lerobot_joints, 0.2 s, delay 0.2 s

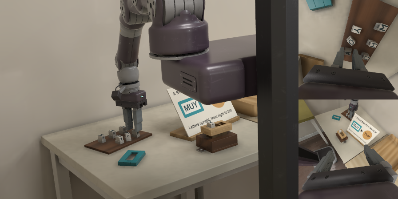R joints 57 31 5 130 53 54 -5, 306 -301 316, 36 64 -68, 93 -27 24, 94. L joints -5 84 9 46 1 41 -54, 573 144 45, -1 -1 -100, 85 52 -2, 28. Torso joints 908. Base. Camera -917 615 578, 91 -32 -27, -36 -93 -8
{"right_j1.pos": 57.0, "right_j2.pos": 31.1, "right_j3.pos": 5.3, "right_j4.pos": 130.1, "right_j5.pos": 53.0, "right_j6.pos": 54.2, "right_j7.pos": -4.6, "right_grip.pos": 100, "left_j1.pos": -4.7, "left_j2.pos": 84.2, "left_j3.pos": 9.2, "left_j4.pos": 46.2, "left_j5.pos": 0.9, "left_j6.pos": 41.0, "left_j7.pos": -54.4, "left_grip.pos": 29, "t1.pos": 908.0, "forward.pos": 0.0, "left.pos": 0.0, "turn_left.pos": 0.0}

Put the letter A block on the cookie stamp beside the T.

{"right_j1.pos": 57.1, "right_j2.pos": 31.1, "right_j3.pos": 5.3, "right_j4.pos": 130.1, "right_j5.pos": 53.0, "right_j6.pos": 54.2, "right_j7.pos": -4.6, "right_grip.pos": 100, "left_j1.pos": -4.7, "left_j2.pos": 87.1, "left_j3.pos": 8.4, "left_j4.pos": 43.9, "left_j5.pos": 0.8, "left_j6.pos": 41.1, "left_j7.pos": -54.4, "left_grip.pos": 29, "t1.pos": 908.1, "forward.pos": 0.0, "left.pos": 0.0, "turn_left.pos": 0.0}
